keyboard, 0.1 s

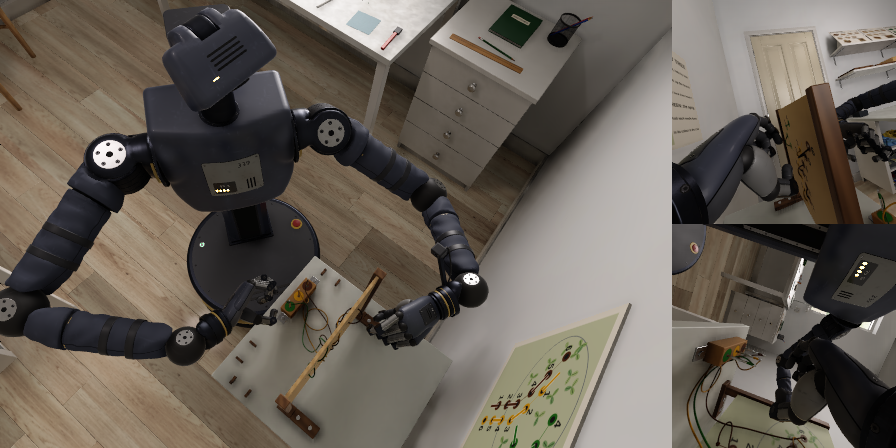R -49 908 246, 92 38 5, -4 -3 100, 19, tips 17 23 106, 17 71 107, 7 44 74, -10 40 66, -21 39 60. L 141 814 176, -81 58 -13, 43 72 55, 20, tips 17 -23 107, 17 -72 107, 6 -44 74, -10 -40 66, -21 -39 60. Base. Camera 1791, 8 89 44, 100 -9 0

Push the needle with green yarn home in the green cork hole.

R> a17 r13 s1 L> d14 r14 w6
